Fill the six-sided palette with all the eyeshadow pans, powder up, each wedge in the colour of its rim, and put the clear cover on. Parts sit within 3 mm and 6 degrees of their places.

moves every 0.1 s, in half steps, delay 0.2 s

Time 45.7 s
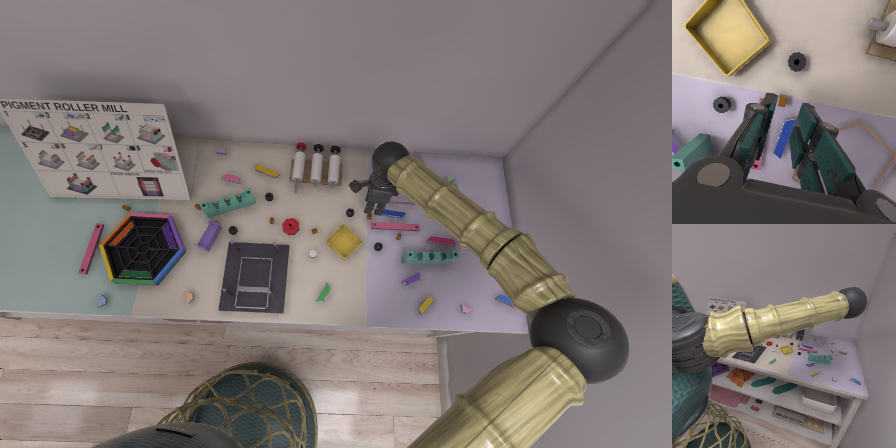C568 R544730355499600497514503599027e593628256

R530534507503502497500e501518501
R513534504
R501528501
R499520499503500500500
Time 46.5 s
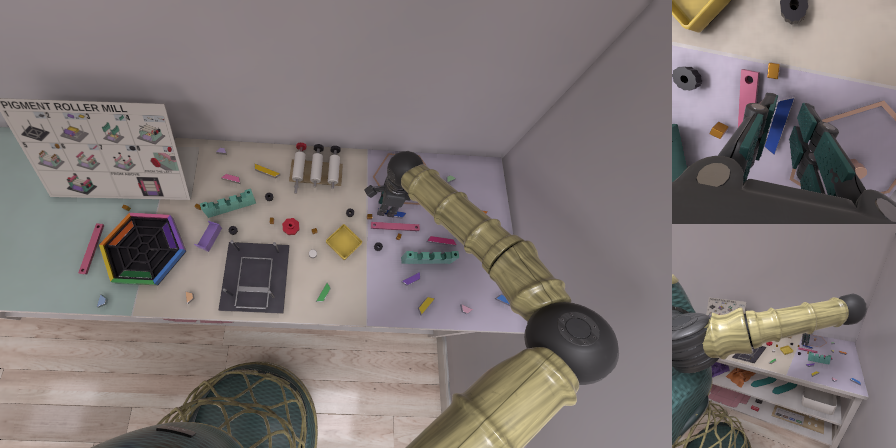C568 R552740358500600500515500599027e593633256

hold
hold
R499498499
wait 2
R497498500
hold
R499500499
R500510497
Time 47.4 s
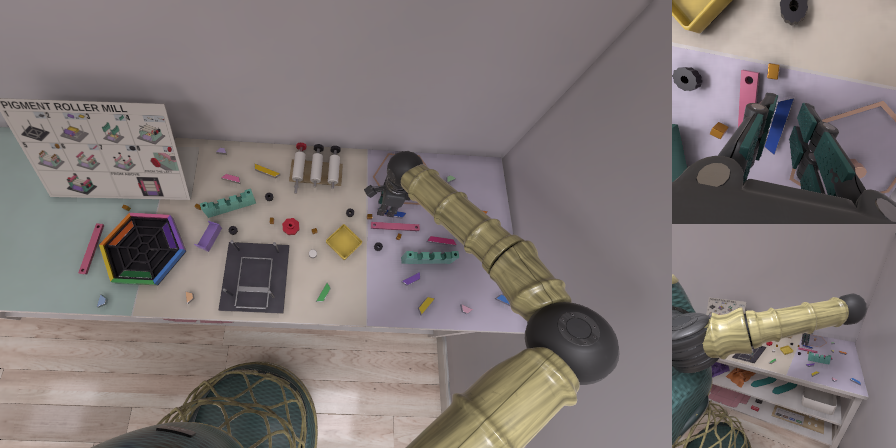C568 R552740358500600500515500599027e593632256

R499520496500502500500
R499522496
R499518499
R500512500
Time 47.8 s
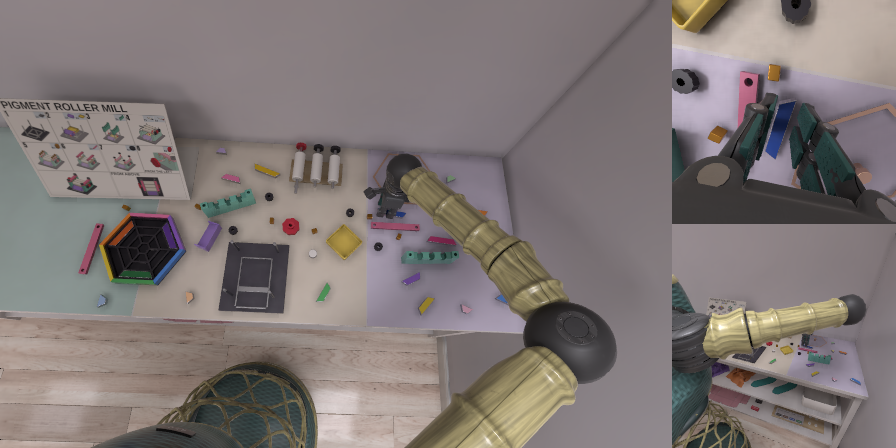C568 R552743357500600500516500599027e593634257

R499508499
R499504499
hold
R499498501499500499485
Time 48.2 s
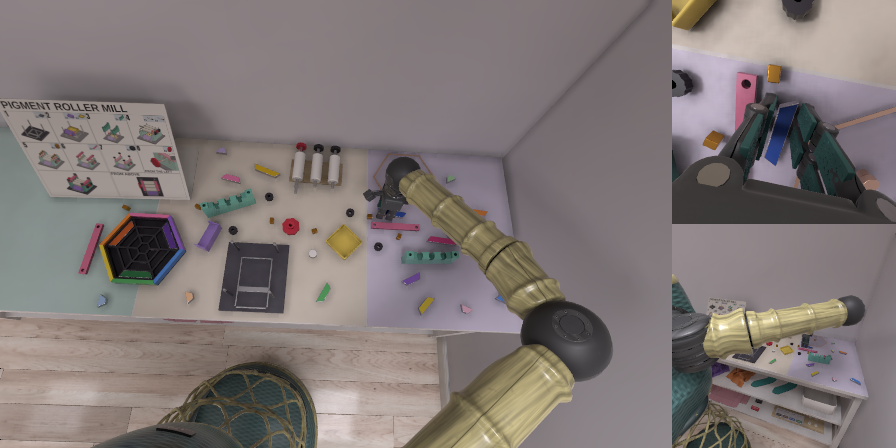C568 R552745357500600500516500599027e593634257

Re500504500
R497500500500500500500
hold
hold
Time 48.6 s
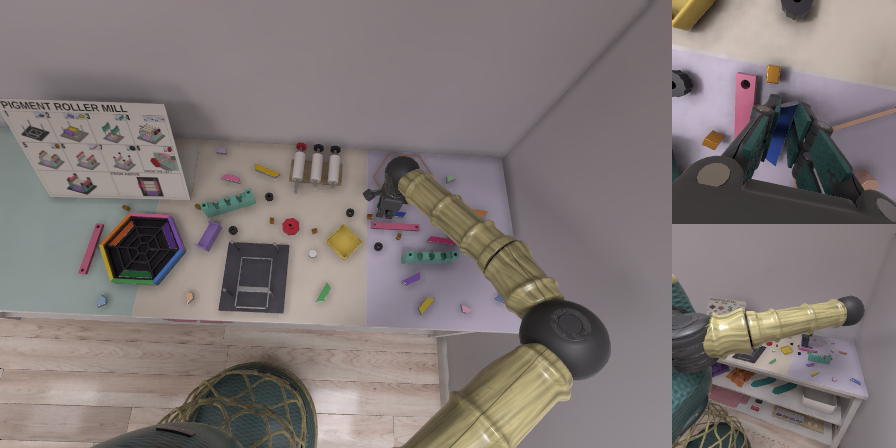C568 R552745357500600500516500599018e593635257

R500500500
R500500500500500500490
hold
hold
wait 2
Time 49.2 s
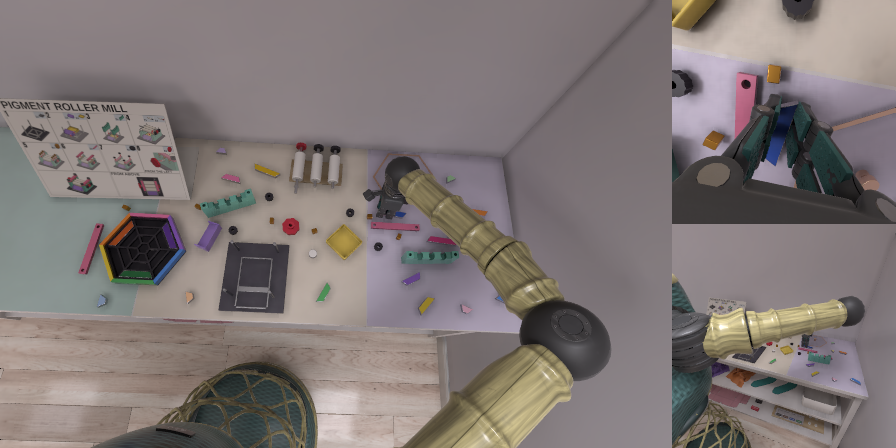C568 R552745357500600500516500599018e593635257

hold
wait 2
R493472499500506500500
R482444496503512500500
R455426491504522499500e503464492
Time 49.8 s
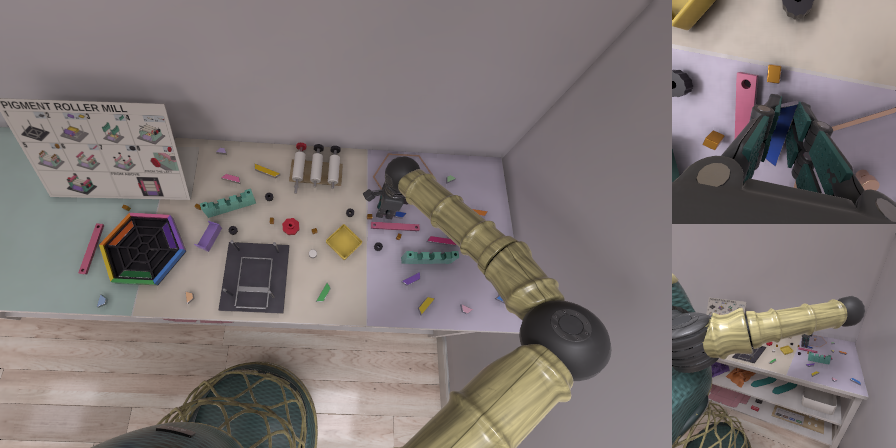C568 R551743357500600500518500598018e593634257

R427428483504530499500e497462497
R408438478504534499500e487462510
R400452478503534500500e482468518
R394462475503534500500e474468525
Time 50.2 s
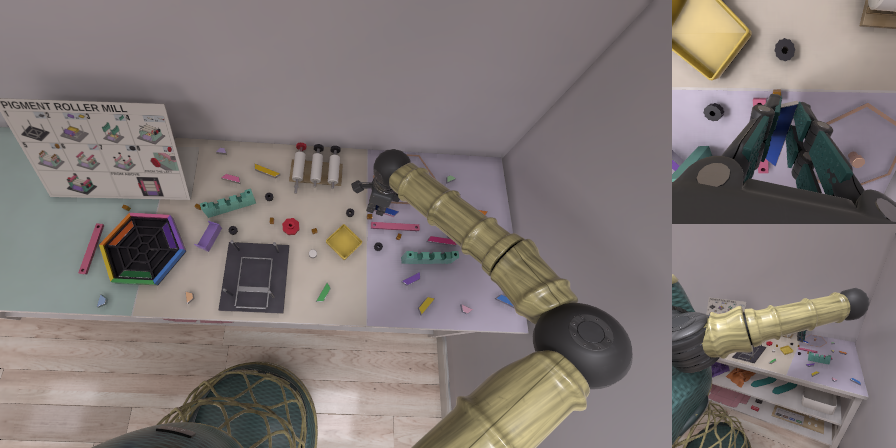C568 R538729354502600504537496593018e593625256

R394468475503534497500e469468531
R391474475503536497500e462472538
R390476477503536497500e456474544
R391480475503534497500e449474548
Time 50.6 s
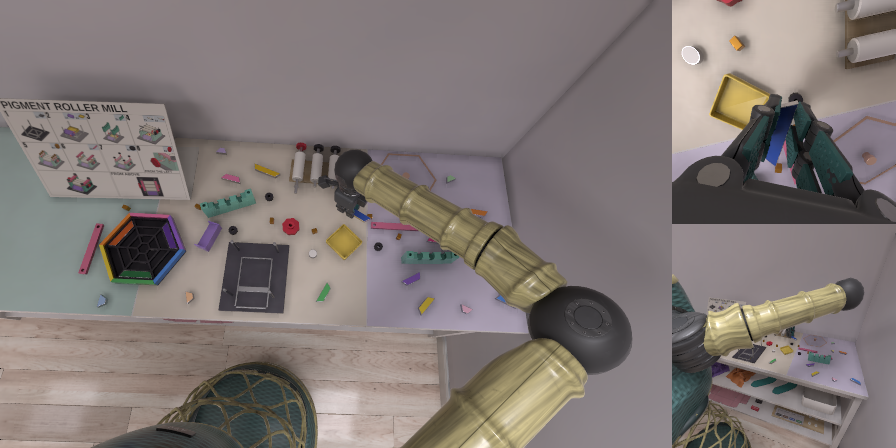C568 R515722349505600506560493580018e586618262

R390482474503534497500e445476549
R390484474503534497500e439478552
R391484475504534496500e432478553
R390486474504536496500e423480556
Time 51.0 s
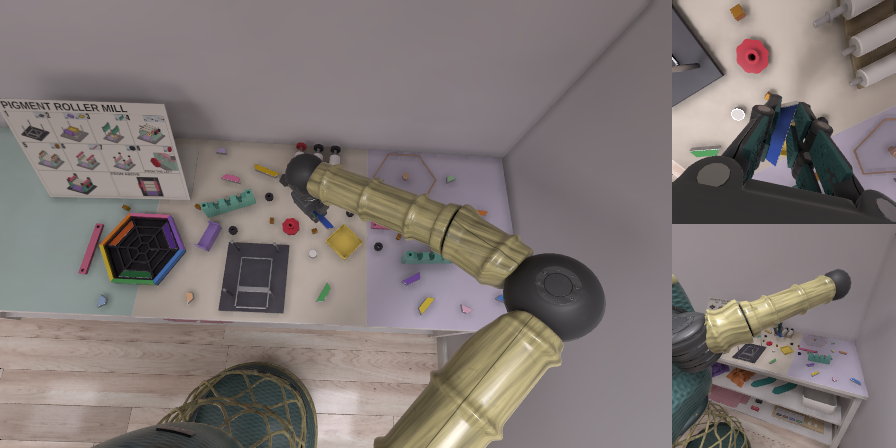C568 R491718343509599507578489562018e574613273

R390490474501536496500e422482555
R390490474501534496500e412484556
R388492475501534496500e409486553
R388492475501534496500e406490550
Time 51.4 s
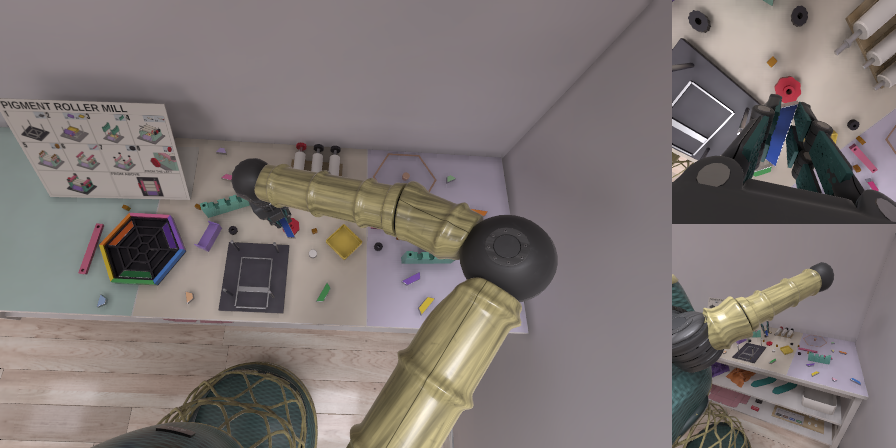C568 R468715338514599506591485539018e557609285

R390494474501536496500e405492546
R390496474501536496500e399494543
R390498474501536496500e394498541
R390500474500534494500e395502536
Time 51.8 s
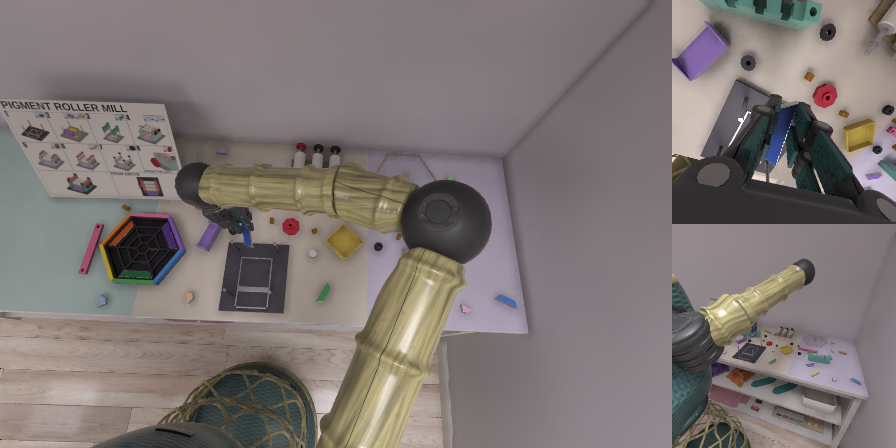C568 R444714332519598503597481514018e536607295

R387502474499534496500e394504532
R388506475500534497500e392510528
R391512475501534496500e394516524
R394518475500534494500e394524521
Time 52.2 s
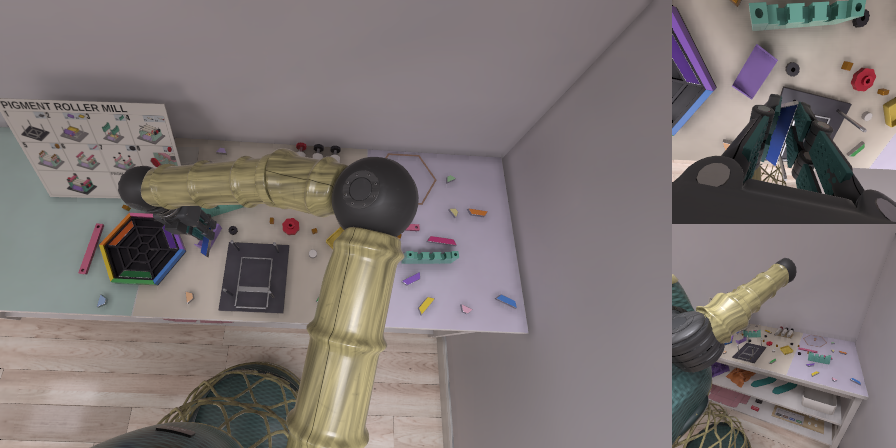C568 R420715327523597497597477489018e512608302

R397524476499534496500e398528517
R410536477499530496500e411534512
R427544483500526497500e426534508
R448550487499524499500e445538507
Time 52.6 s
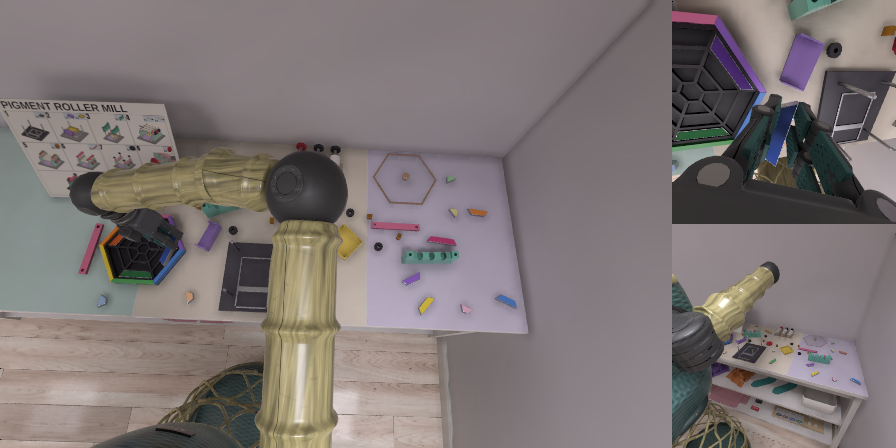C568 R398720322526596490590473466018e490614306

R466552491499520499500e463538505
R484550496500516500500e480538506
R496542499500514500500e490530504
R499532499500510500500e494522503
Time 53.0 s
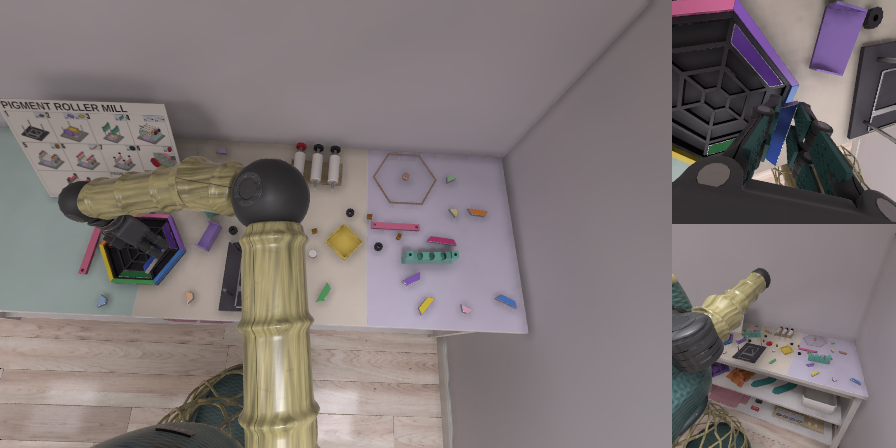C568 R390731320525596486583471453018e481622307

R500522500500506500500
R500512500500504500500
hold
hold
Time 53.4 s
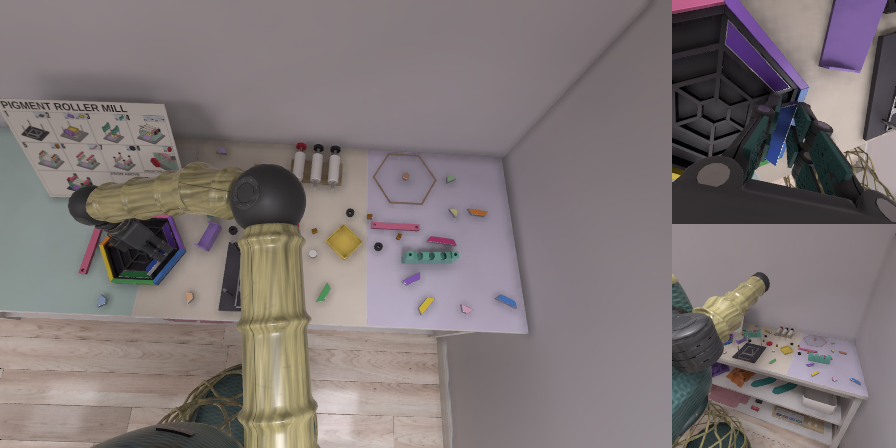C568 R389736320524596484580471448018e480625308

hold
hold
hold
R501500501
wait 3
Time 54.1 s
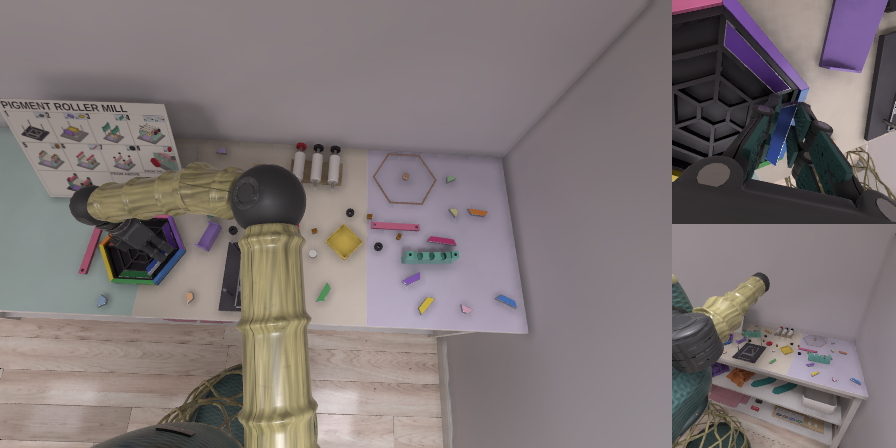C568 R390736320524596484580471448018e480625308

R500510500
R501520501
R501522501
R500516500500500500510
R499508499501500499506
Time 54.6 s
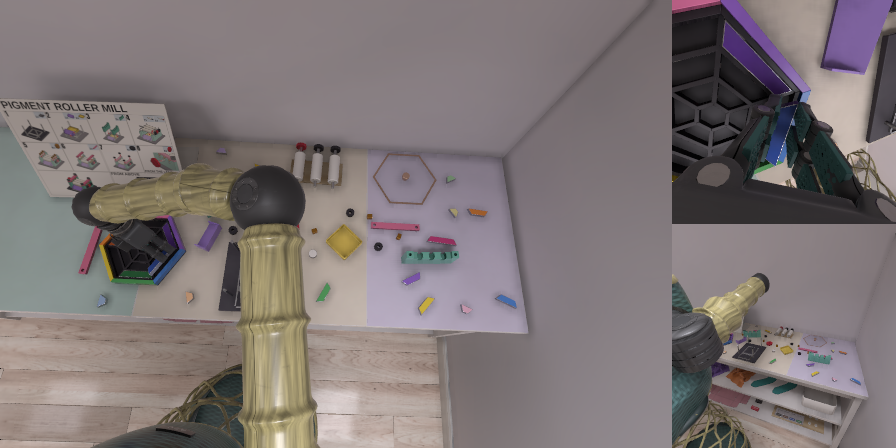C568 R390739320525596484580471448018e479627308

R500502500
hold
hold
hold
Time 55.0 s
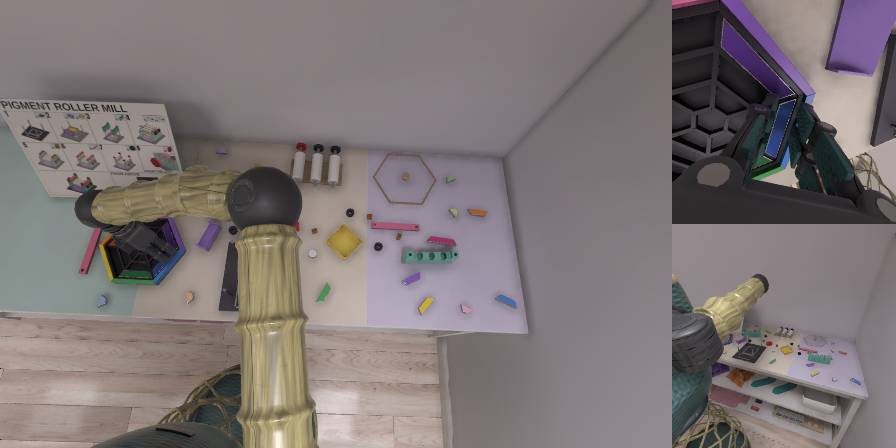C568 R390741320525596484580470448024e478627308

R504474499e517492500
R511446500501504501508
R537428503501510504500
R564428505501514504500e579442492
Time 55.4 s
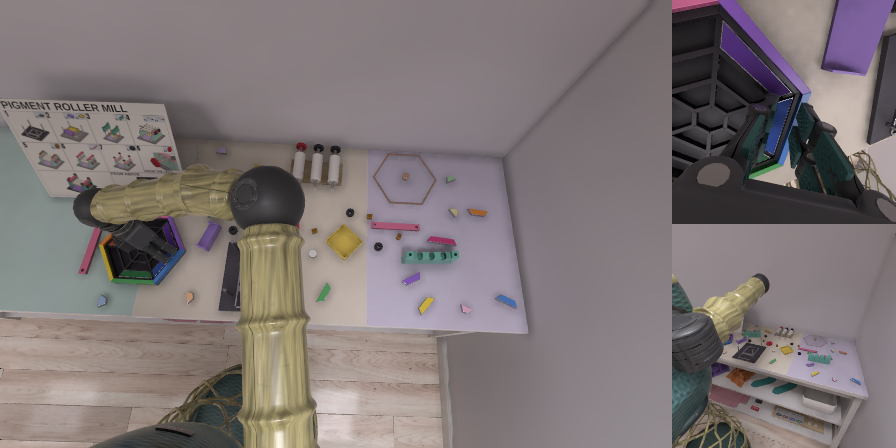C568 R391735320524596485580471447029e481624308

R586438505500516503500e599452489
R596452506501516501500e606458485
R602464506503516503500e605464481
R605472506503516503500e606468476
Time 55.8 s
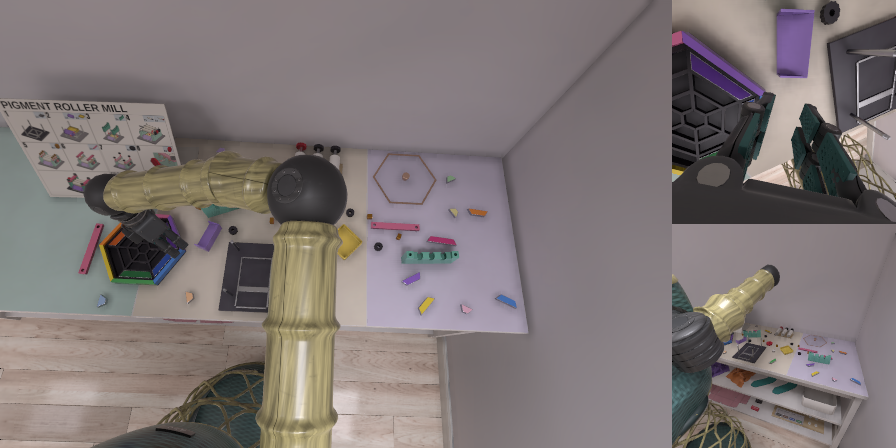C568 R408722321520597484574474438032e501613305

R607478506501516501500e603476474
R607482509500516503500e602480469
R607488509501516501500e601482465
R609488508501518501500e599484461
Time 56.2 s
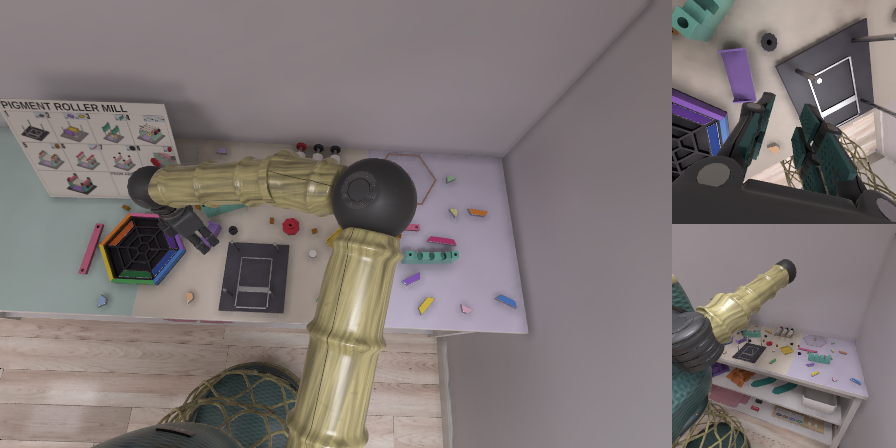C568 R430717323516597484567477429032e524607299

R606490505503516503500e596488458
R607494506503516503500e595490454
R609496508503516500500e589492451
R609496508503516500500e586496448
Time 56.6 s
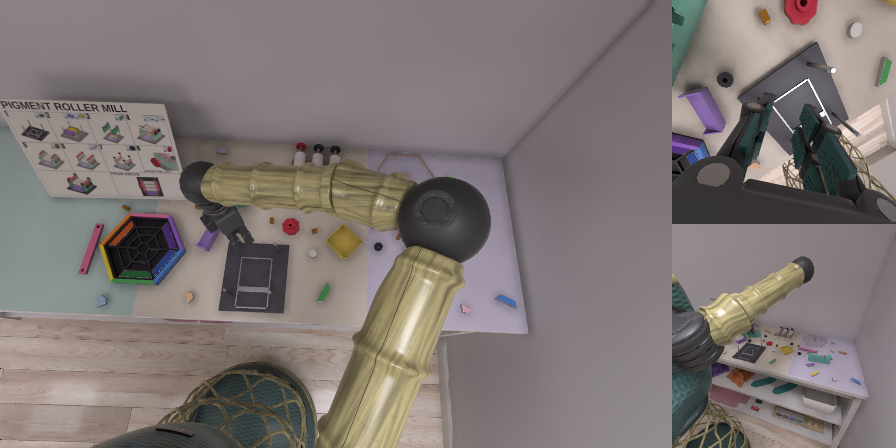C568 R454715324511598484558481421032e545604290

R606498508504516501500e587500445
R606498508504516501500e582500444
R607500509503516500500e575498442
R607500509501516501500e572502440
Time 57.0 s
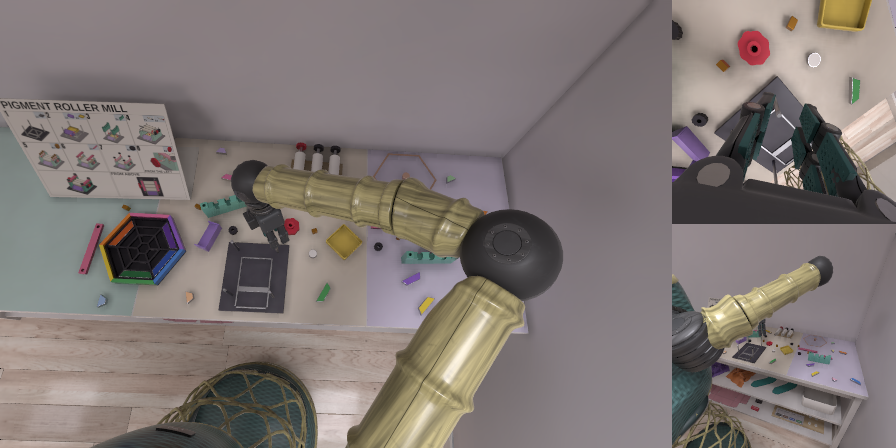C568 R477715326508599486548484414032e564604278

R607502506503516500500e571508438
R607502506504516501500e567506437
R606502508504516501500e563508438
R607502509503516500500e560512438
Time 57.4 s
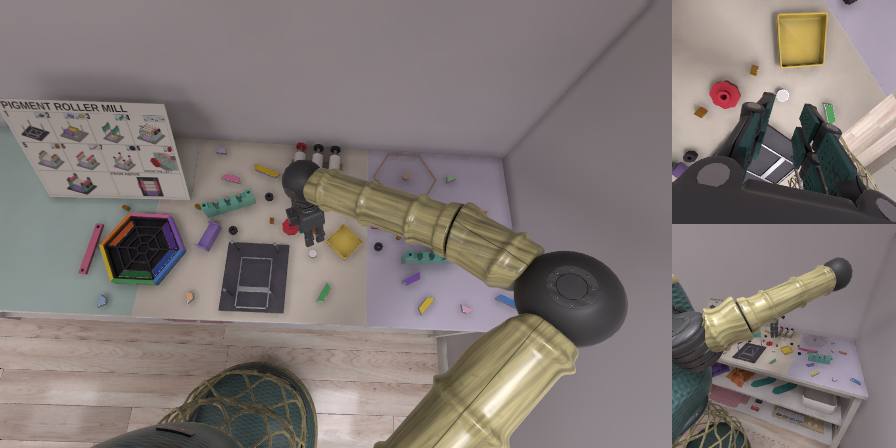C568 R501715328505599487538486408032e580605265

R607504509504514499500e554512438
R606506508504514499500e550514439
R606506508506516500500e546516441
R606506508504516501500e541518445
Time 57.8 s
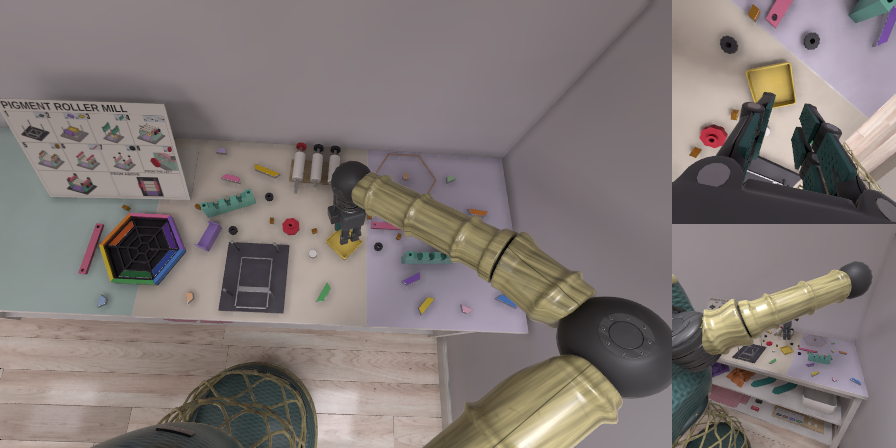C568 R524716329503599490527489404032e592608251

R606508508503516500500e540516444
R606508508504516499500e533516451
R606510508504516499500e530518453
R607512509504516499500e528520455
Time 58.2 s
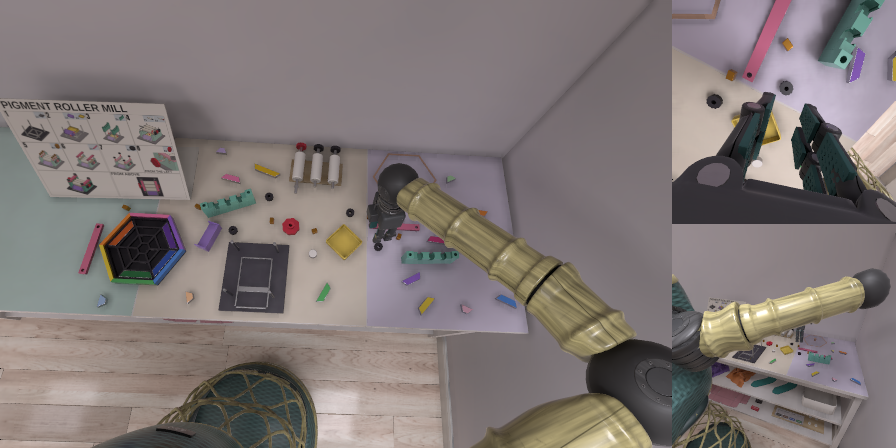C568 R547718331501600492515492402032e600612239

R605516509504516499500e524518459
R605518509504516499500e520520466
R602522509504514499500e517522472
R595526507504514499500e514522477
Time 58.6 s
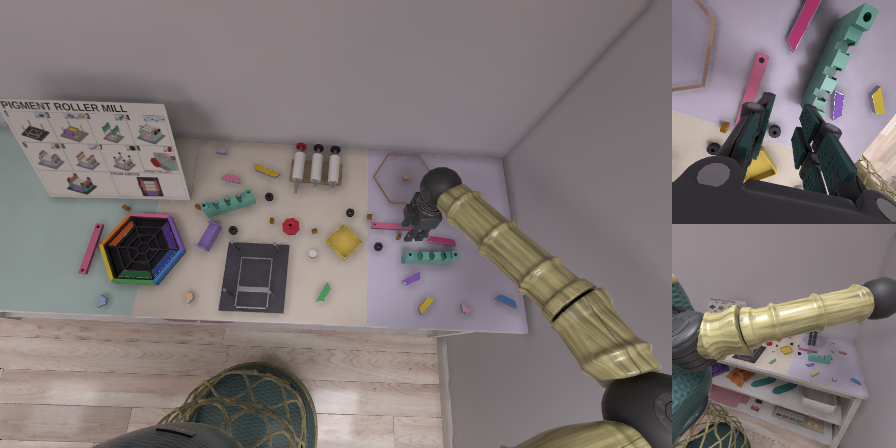C568 R571721333500600495503495400032e606617231

R583530505504514499500e510518484
R572534505504512499500e509522489
R555538504504510499500
R537542503504510499500
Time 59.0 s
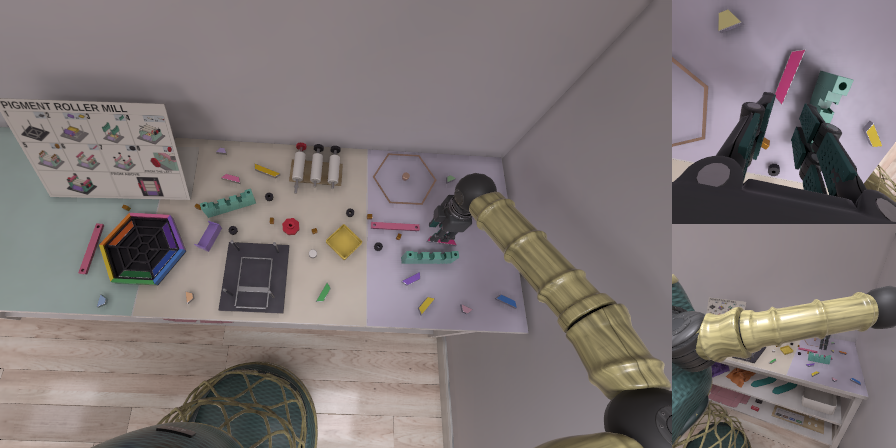C568 R590728334500600498493498400032e608621227

R518542501503508497500
R506538500501506499500
R499528501
R497518500501502499500
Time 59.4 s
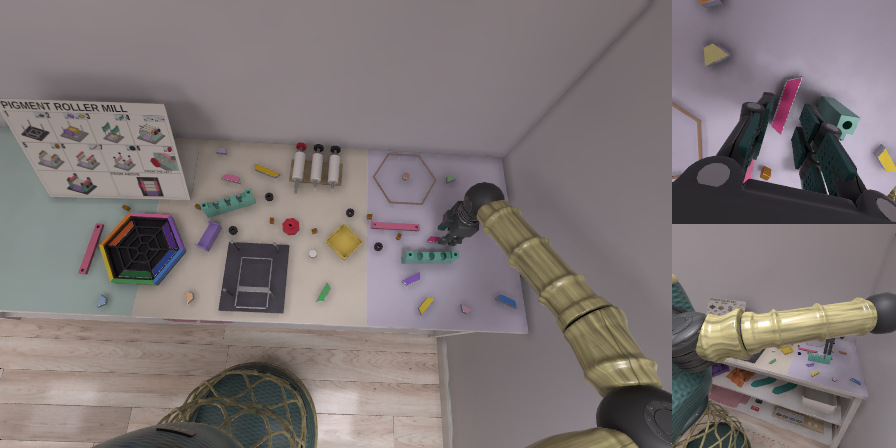C568 R595737334500600499487499401032e608625228

R499510499501502499500
hold
hold
hold
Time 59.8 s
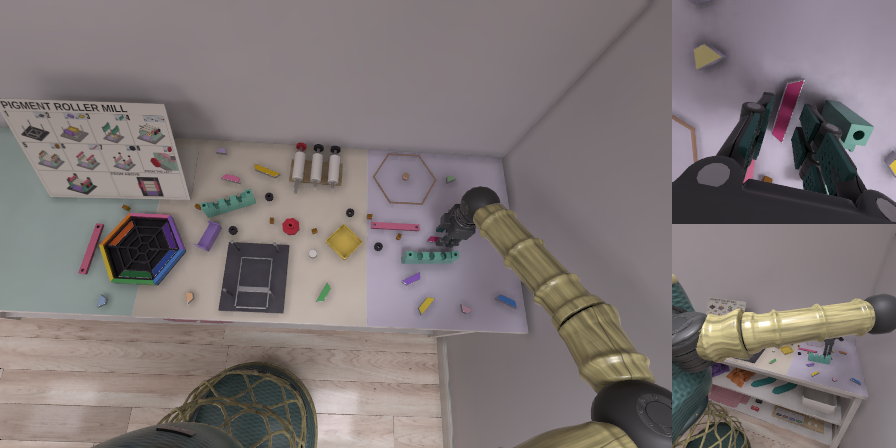C568 R595740334500600500486500401032e608626229

hold
hold
R497498500
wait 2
R499498499
hold
R499500499
R500510497
R501518496
R500520497500502500500e501514501
R500518500
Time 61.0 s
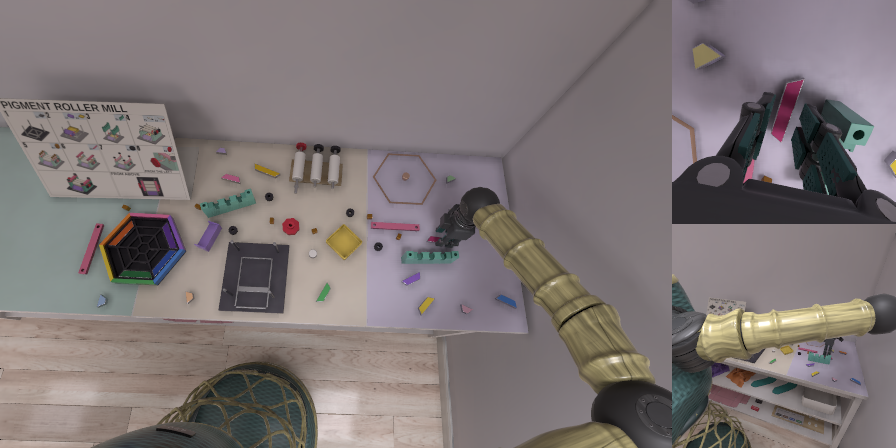C568 R595741334500600500486500401032e608626229

R499512499
R497508500
hold
hold
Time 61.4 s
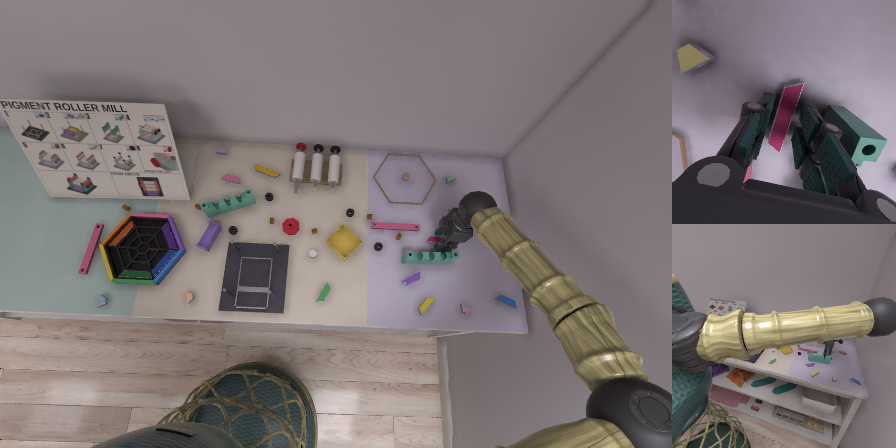C568 R595745334500600500485500401032e608628230

R500498500500500500480
hold
hold
hold
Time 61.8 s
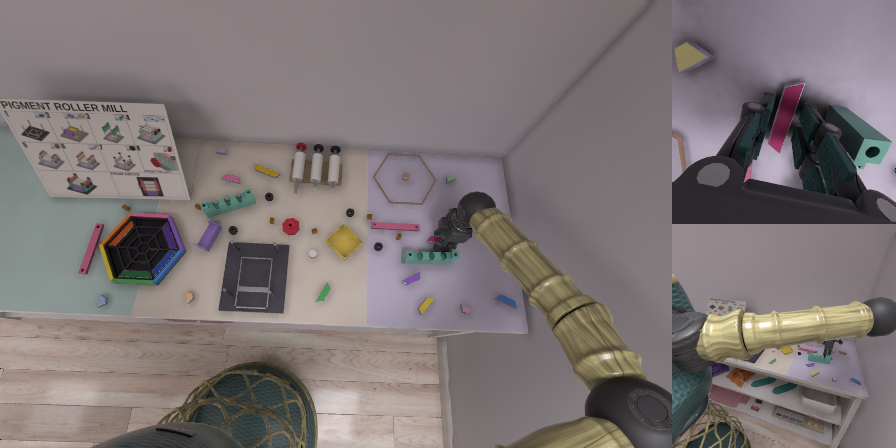C568 R596745334500600500485500401018e608628230

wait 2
R494472500500494500490
R486446500499486501500
R465428501497476500500e501474487
R442428501497466500500
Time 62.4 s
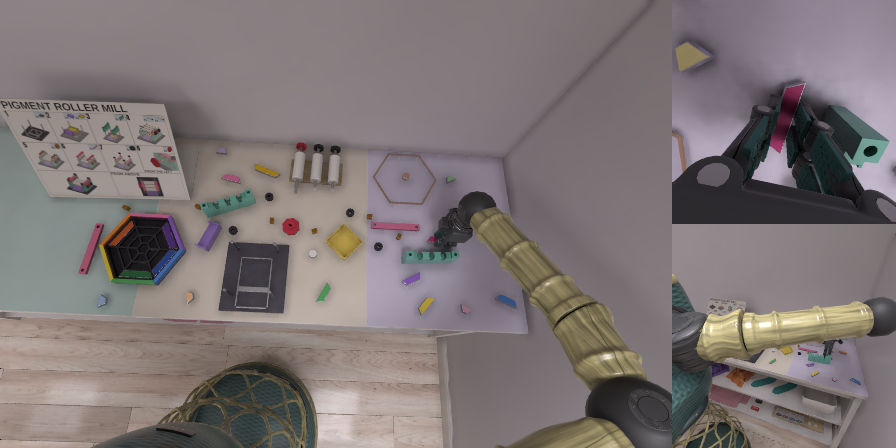C568 R595742334500600500488500401018e608626229

R424438502496462499500
R412450502494460500500e486474523
R405460504494460500500e484480527
R402468504494462500500e481480532
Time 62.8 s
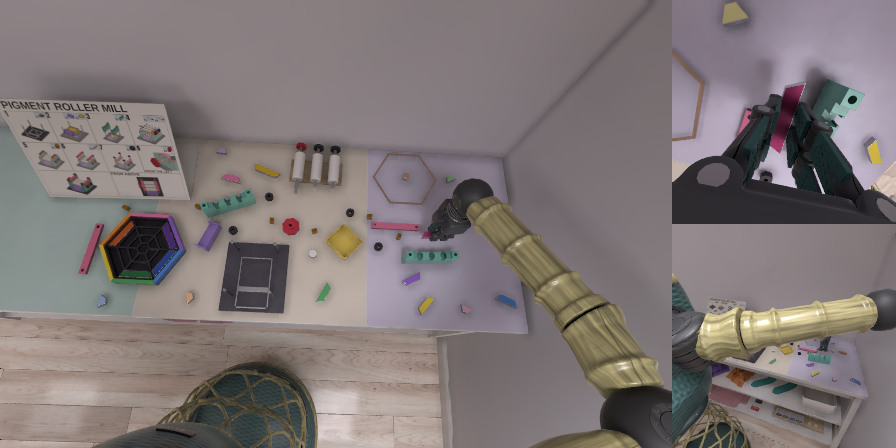C568 R582728334501600498513498401018e607620230

R401474502497462500500e479478535
R400478504497460500500e476476538
R398480502496460499500e472482545
R398482502496462499500e469482548
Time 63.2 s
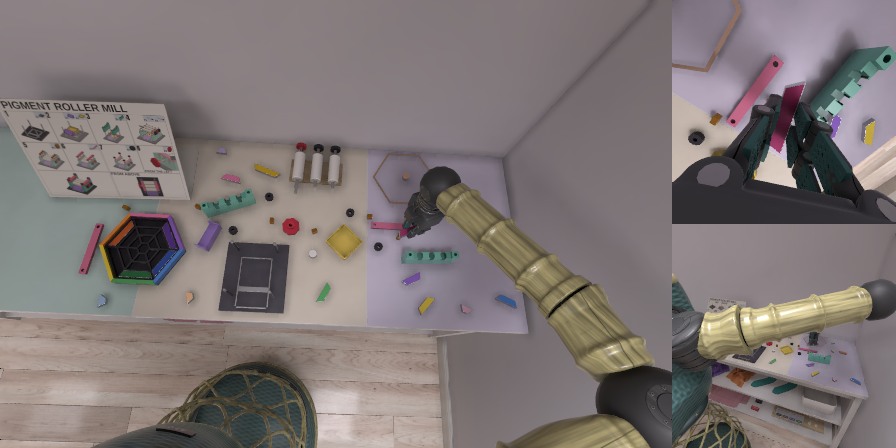C568 R561721335502600495541495409018e602615237

R401488502496462499500e466484551
R401488502497462500500e463486554
R400490504499462499500e460486554
R400492504497462497500e457488556
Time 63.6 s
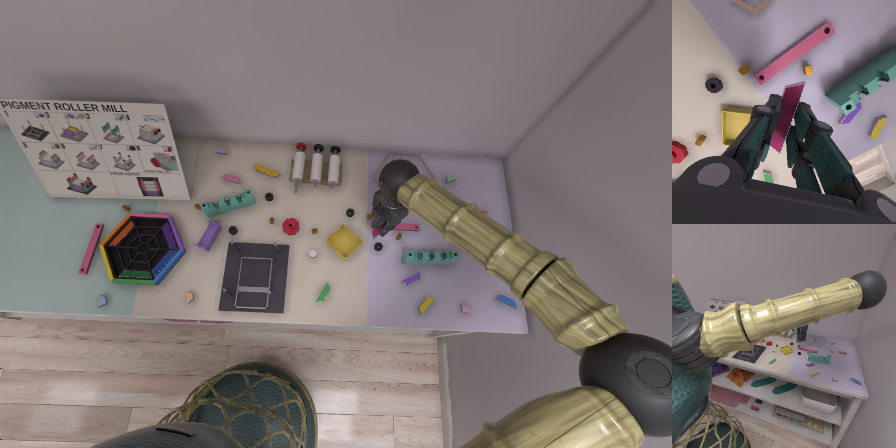C568 R540718336506600494566492425018e595611248

R400494504497462497500e453488558
R398494502499460499500e449484556
R398496502499460499500e446488556
R400494504497462497500e445492558
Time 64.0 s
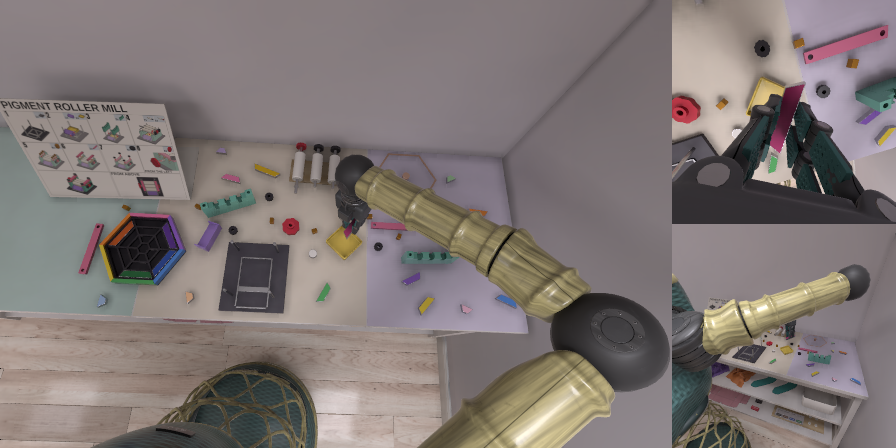C568 R518717336509599494584489447018e585608261

R401498502497462497500e442496558
R401500502500462497500e439494555
R400498504500462497500e435492553
R398496502500460497500e430492552
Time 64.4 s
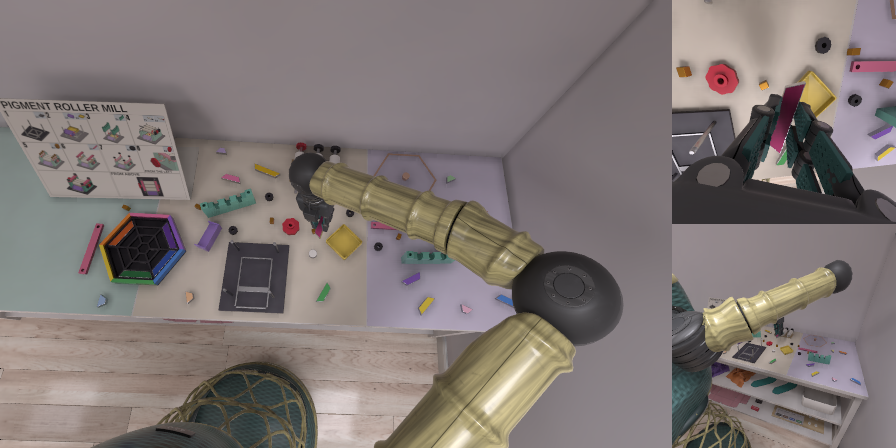C568 R497716337513599496595486474018e572607273

R400498504500462497500e429496551
R400498504500462497500e429498548
R400498504500462497500e425496546
R400500504500460497500e425500544
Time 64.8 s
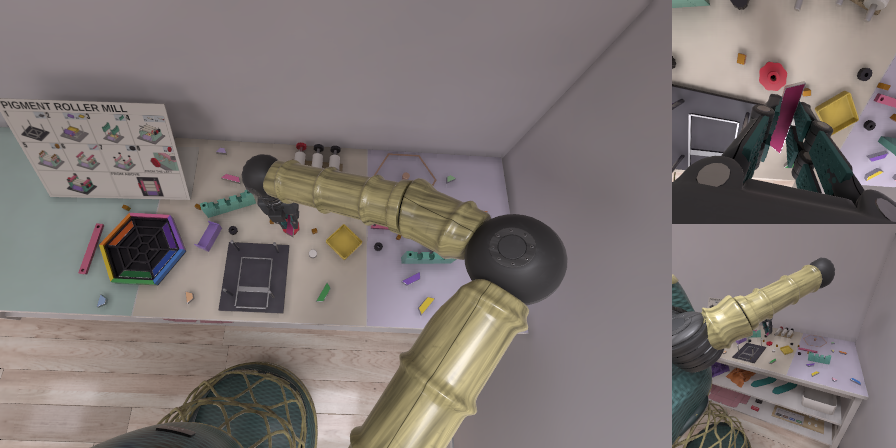C568 R475716338517599500599483502018e556605284

R400500504501460499500e425504541
R400502504503462497500e425506538
R400500504503462497500e419502535
R398502502503462497500e419502532
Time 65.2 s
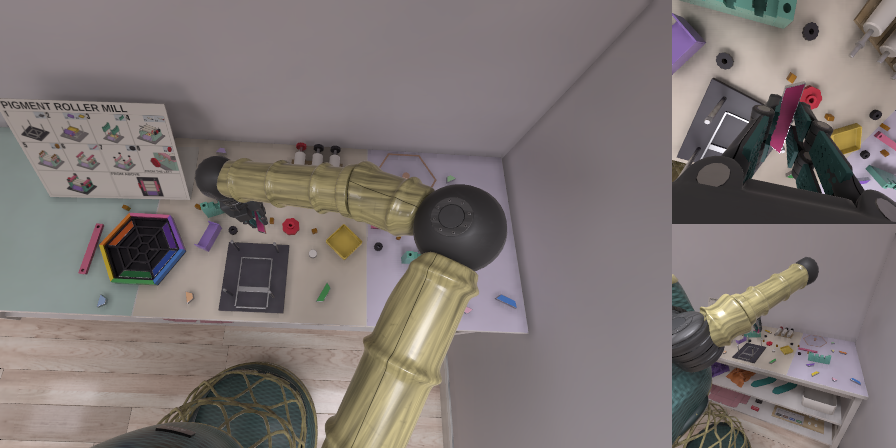C568 R453716339518598505593481531018e539606294

R400502504501462499500e419506529
R400504504501460499500e419508527
R400506504503460497500e419510524
R400506504504462499500e422512521
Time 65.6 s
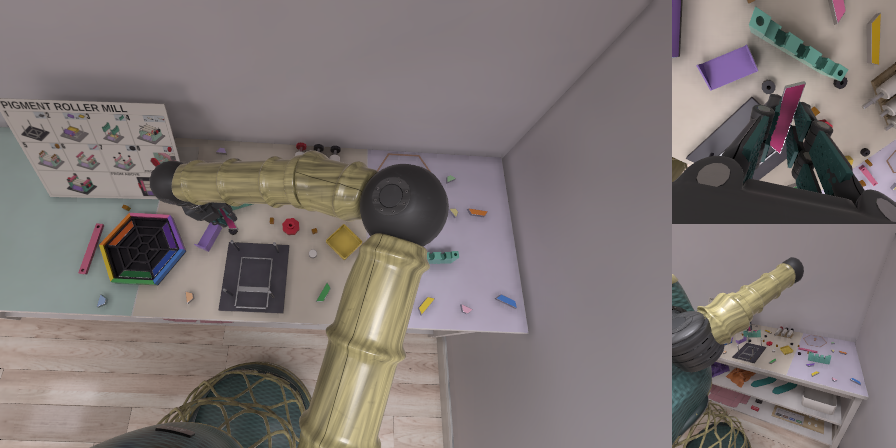C568 R431716340518598511580479556018e521607300

R400506504504460499500e422514518
R400508504504462499500e422514515
R400512504504462499500e421520514
R401516502503460500500e424520511
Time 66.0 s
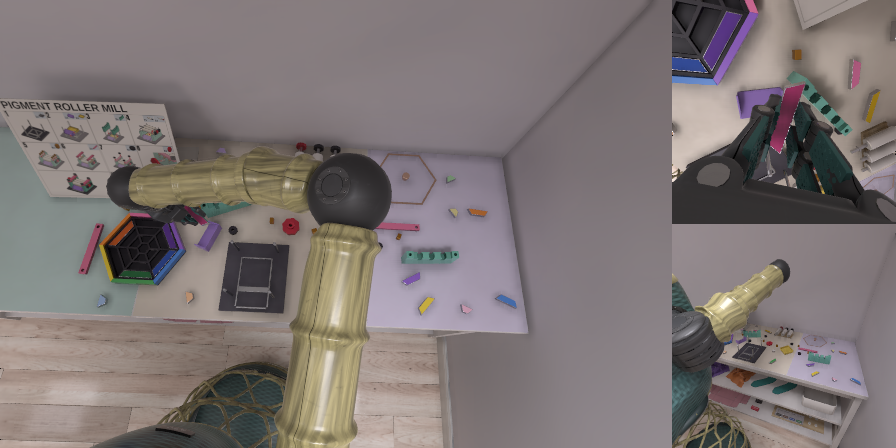C568 R409718341516597519560476576018e503610304

R402520504503460500500e426522508
R408522504506464500500e431528507
R415528502504466501500
R429532503503470500500
